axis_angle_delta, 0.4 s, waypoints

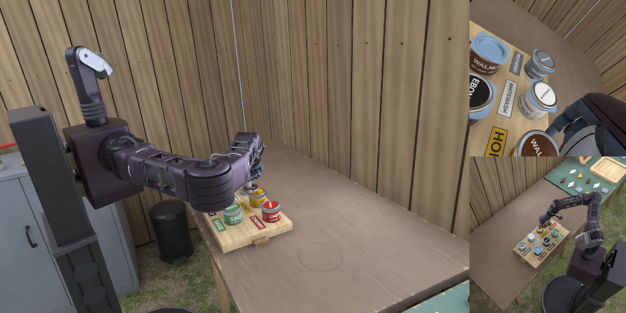R 394 -236 926, 0 -1 -100, 65 76 -1, 34, tips 12 7 104, 12 70 105, 5 37 60, -8 34 53, -18 33 48. Base. Camera -130 -945 1374, 52 77 -36, 79 -59 -12

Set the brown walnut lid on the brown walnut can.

position: -2.4 12.7 0.0; rotation: 0.03 0.00 1.00 10.3; gripper: 1.8; thumb: 0.0 0.3 0.0; index: 0.0 -0.3 0.0; middle: 0.0 0.0 0.0; ring: 0.0 0.0 0.0; little: 0.0 0.0 0.0
base: 0.0 0.0 0.0
